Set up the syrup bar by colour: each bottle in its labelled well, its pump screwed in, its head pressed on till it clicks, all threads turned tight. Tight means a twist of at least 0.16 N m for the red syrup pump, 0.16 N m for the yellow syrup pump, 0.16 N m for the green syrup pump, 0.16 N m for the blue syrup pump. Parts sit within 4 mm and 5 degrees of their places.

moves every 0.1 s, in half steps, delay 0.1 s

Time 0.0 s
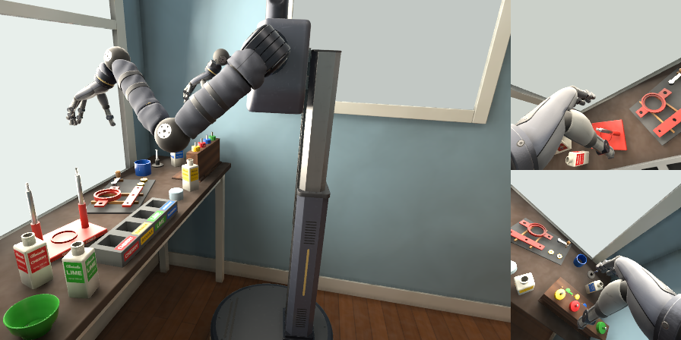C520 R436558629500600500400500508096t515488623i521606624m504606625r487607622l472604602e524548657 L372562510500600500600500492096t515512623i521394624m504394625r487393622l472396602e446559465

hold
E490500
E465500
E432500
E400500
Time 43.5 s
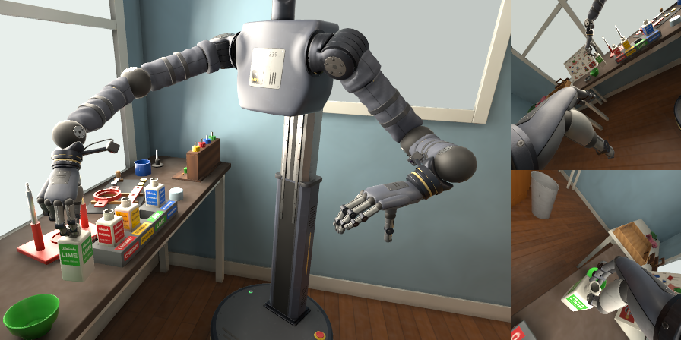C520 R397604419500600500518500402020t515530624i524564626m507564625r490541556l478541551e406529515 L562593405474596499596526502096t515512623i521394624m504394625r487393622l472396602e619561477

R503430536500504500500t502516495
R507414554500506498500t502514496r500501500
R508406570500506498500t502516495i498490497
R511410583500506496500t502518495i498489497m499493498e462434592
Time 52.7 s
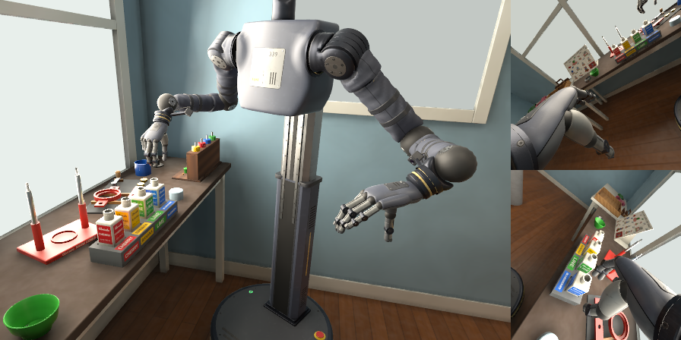C520 R416600541502600497466498406057t514511624i524582626m506583625r490540566l479539559e478553621 L562593405474596499596526502096t515512623i521394624m504394625r487393622l472396602e619561477

R525490626502530502500e654494470
R529492626502532500500e632478474
R527492626502534500500e607460483
R523490626502532500500e593484462
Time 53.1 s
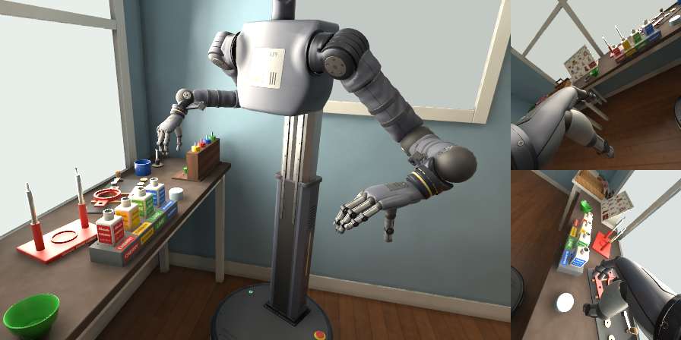C520 R422597569501600498444499417057t514511624i524582626m506583625r490540566l479539559e507548616 L562593405474596499596526502096t515512623i521394624m504394625r487393622l472396602e619561477

R525490626502532500500e580504447
R527492624500532500500e562476472
R527492624502530500500e545434510
R525490626502530500500e533444509
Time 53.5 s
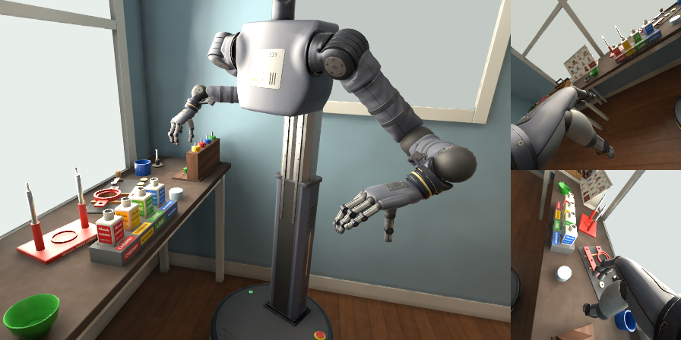C520 R427595596500600498427499432057t514511624i524582626m506583625r490540566l479539559e521541611 L562593405474596499596526502096t515512623i521394624m504394625r487393622l472396602e619561477

R525490628502530500500e526476494
R525490626502530500500e517494488
R525494624502530500500e508496495
R525502618502528500500e498498502
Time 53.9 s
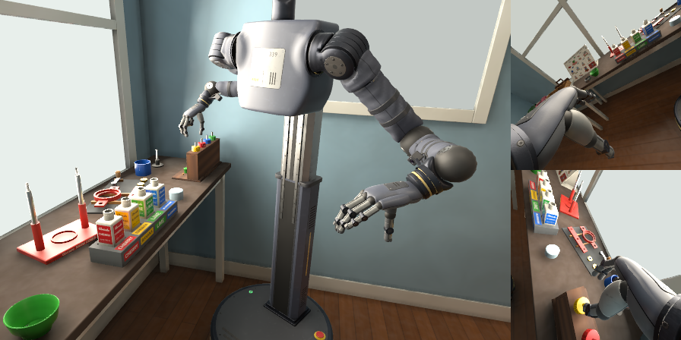C520 R433593624500600499413499450057t514511624i524582626m506583625r490540566l479539559e525538610 L562593405474596499596526502096t515512623i521394624m504394625r487393622l472396602e619561477

R521518603502526500500e492506503
R515534579502524500500e490510503
R508544545502514498500e491504507
R504542518e493498509
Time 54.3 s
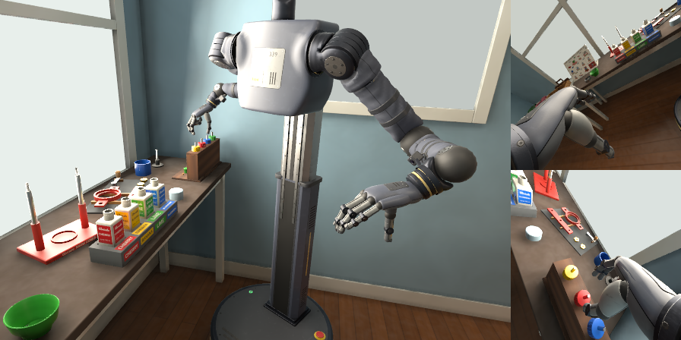C520 R437599641500600499406500465057t514511624i524582626m506583625r490540566l479539559e523539611 L562593405474596499596526502096t515512623i521394624m504394625r487393622l472396602e619561477

R500524504e496496504
R500506500e500498500
Re502498500
hold
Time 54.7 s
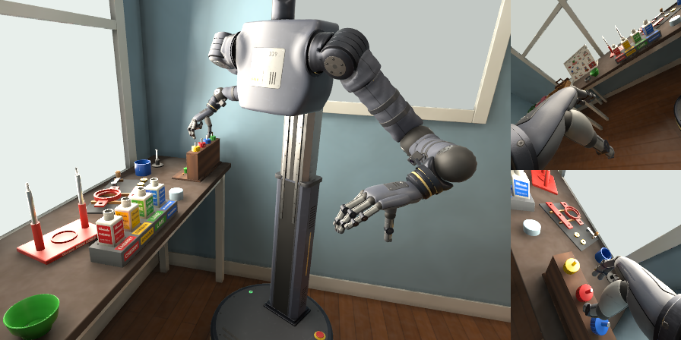C520 R437602642500600500406500465057t514511624i524582626m506583625r490540566l479539559e523538611 L562593405474596499596526502096t515512623i521394624m504394625r487393622l472396602e619561477

R500502500t501505500i500495500m500495500
R500512500
R500522500t500501500i500499500m500499500e496500502
R500528500t500507500i499497500m500497500r500500499e497494506
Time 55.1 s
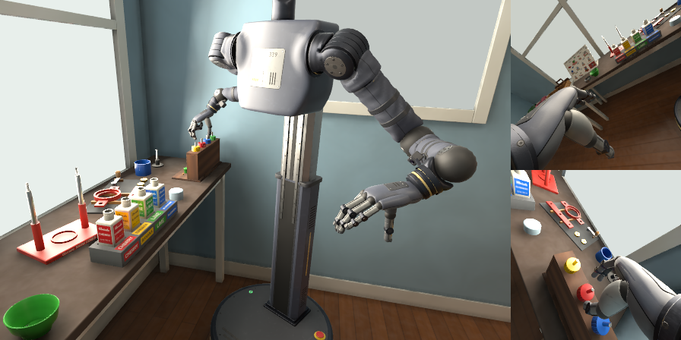C520 R437605642500600500406500465049t515514624i524578626m506579625r490540566l479539559e522539612 L562593405474596499596526502096t515512623i521394624m504394625r487393622l472396602e619561477

R500532502t499500500i500499500m500499500r499500500e495498507
R500530502t500509499i499494499m500495499r500500499l500501499e494506501
R500522500t500499500i500500499m500499500r500500501l501500500e496508498
Ri500501500
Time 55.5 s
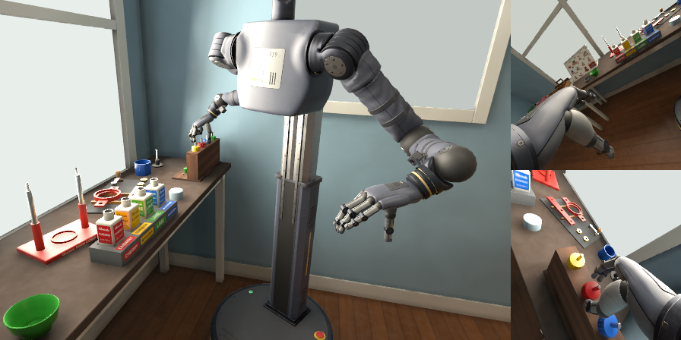C520 R437611642500600500406500465041t515520624i523575625m506576625r490540565l479539559e521539612 L562593405474596499596526502096t515512623i521394624m504394625r487393622l472396602e619561477

R500504498m500502501l500500501
hold
hold
Rt500505500i500495500m500495500
hold
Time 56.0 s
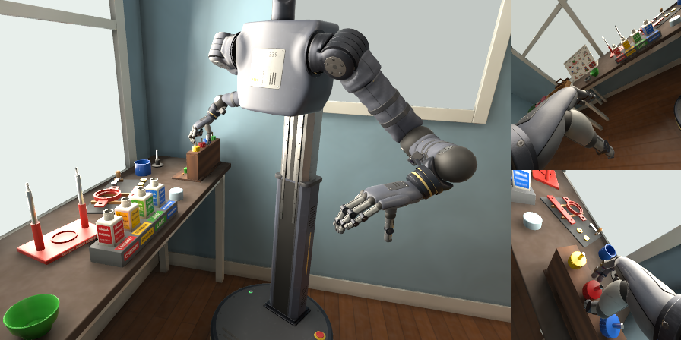C520 R437611642500600500406500465045t515517624i524577625m506577626r490540566l478539560e521539612 L562593405474596499596526502096t515512623i521394624m504394625r487393622l472396602e619561477

Rt501507499i500497499m500497499r500500499l501500499
Rt500503500i500496500m500496500l501500500
Rt500504500i500495500m500495500
Rt500498500i500496500
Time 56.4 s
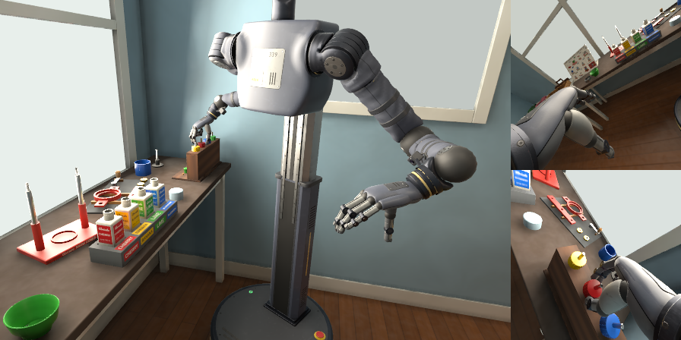C520 R437611642500600500406500465034t515522625i524570625m506571626r490540566l479539560e521539612 L562593405474596499596526502096t515512623i521394624m504394625r487393622l472396602e619561477

Rt500501500i500499500m500499500
Rt501509498i500498499m500497498r500500499l500500499
Rt501518496i499495499m500494498r500500497l500500497
Rt502522495i499491498m500491497
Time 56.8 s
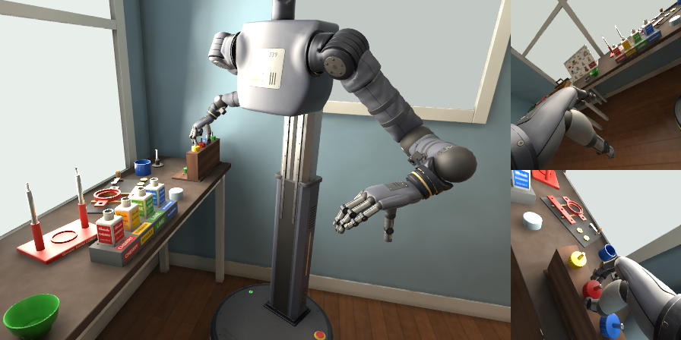C520 R437611642500600500406500465032t515523624i524570625m506570625r490540565l479539559e521539612 L562593405474596499596526502096t515512623i521394624m504394625r487393622l472396602e619561477

R500494500t501519495r500500497l501500497
R500478500i499489498m499489497r500500497l501501497
R500456500t501518495e512490497
R500428502r500500497l500500498e515494491
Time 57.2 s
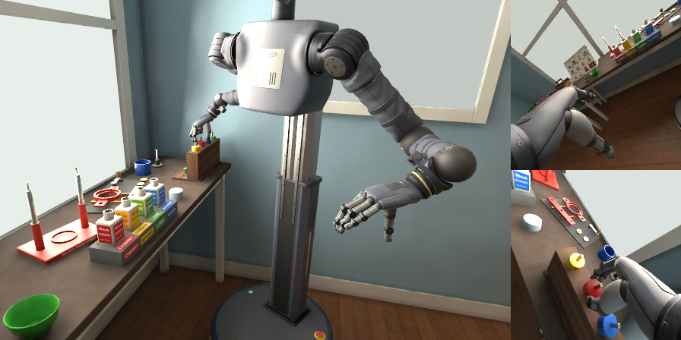C520 R437606642500600500406500465031t515524624i524570625m506570625r490540561l479540555e522538612 L562593405474596499596526502096t515512623i521394624m504394625r487393622l472396602e619561477

R500404500t501519495r500501497l500500498e515496489
R500396500e511494493
R500404500e506500495
R500426500r500501498l500501498e498510496
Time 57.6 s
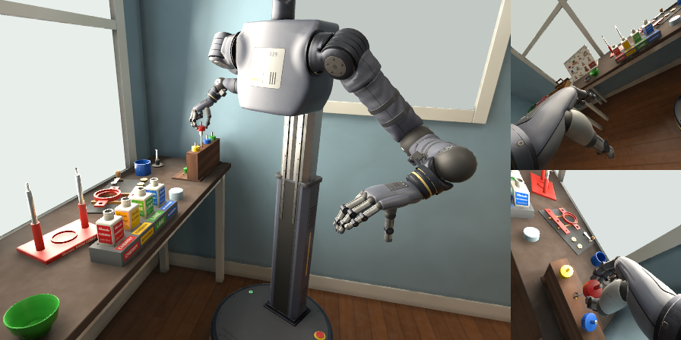C520 R437585642500600501406500465031t515524624i524569625m505569625r490541558l479540553e524537611 L562593405474596499596526502096t515512623i521394624m504394625r487393622l472396602e619561477

R500452500e494514497
R498478500e496510498
Rr499501499l500501499
hold
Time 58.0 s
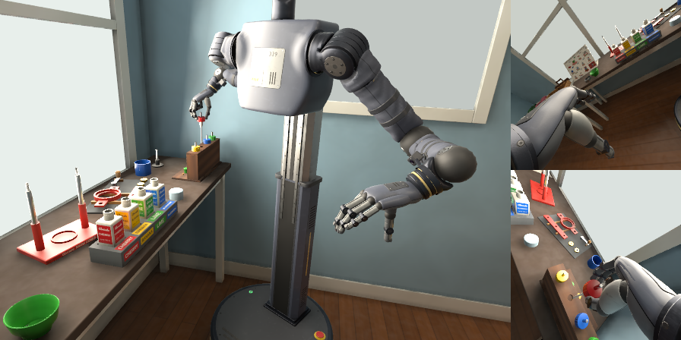C520 R437579642500600500406500465031t515524624i524569625m505569625r490542556l478541551e523539610 L562593405474596499596526502096t515512623i521394624m504394625r487393622l472396602e619561477

hold
R500478500e496504500
R498456496500498500500e490512501
R485446471500484500500e472528504
R473450440498466500500e453546508
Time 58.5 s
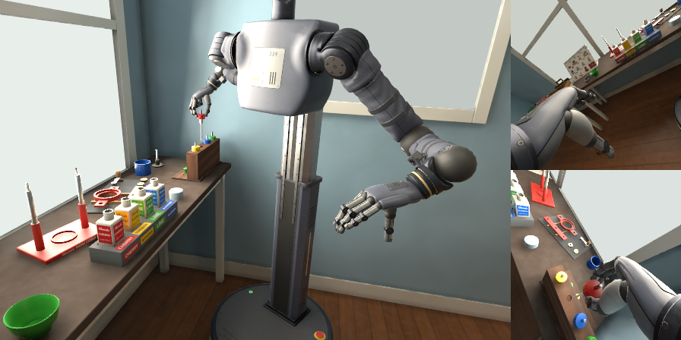C520 R437573641500600500407500463031t515524624i524569625m505569625r490542556l478542551e520542611 L562593405474596499596526502096t515512623i521394624m504394625r487393622l472396602e619561477

R458470411498454500500e430566502
R450492392500448500500e428558502
R446502384500442500500e437532512
R450504384498438498500e438514522
